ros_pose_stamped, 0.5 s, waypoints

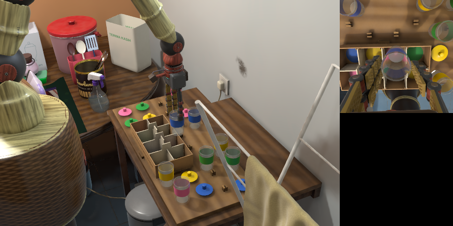R 560 137 214, 1 0 -100, 16 -99 0, 55. Base. Camera 253 -1132 1085, 18 81 -56, 97 -25 -5
pose: {position: {x: 0.5596, y: 0.1372, z: 0.2138}, orientation: {x: 0.997, y: 0.079, z: 0.004, w: 0.001}}
gripper: {position: 0.0548}
base: {forward: 0.0000, left: 0.0000, turn_left: 0.000}

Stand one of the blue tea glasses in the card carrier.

pose: {position: {x: 0.4619, y: 0.1299, z: 0.2215}, orientation: {x: 0.988, y: 0.157, z: 0.000, w: 0.003}}
gripper: {position: 0.0491}
base: {forward: 0.0000, left: 0.0001, turn_left: 0.000}
